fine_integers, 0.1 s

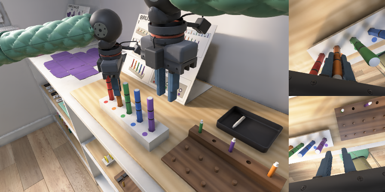R 563 82 211, 0 0 -100, -18 -98 0, 24. L 604 304 117, 0 0 -100, -79 -62 0, 17. Camera 277 -103 435, 62 55 -56, 63 -78 -6
56340,8153,21061,-31265,2865,11,2443,60390,30433,11705,-28244,13691,-24,1700

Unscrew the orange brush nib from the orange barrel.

56319,8151,21076,-31258,2850,9,2443,60404,30485,11641,-30668,6719,-2,1108
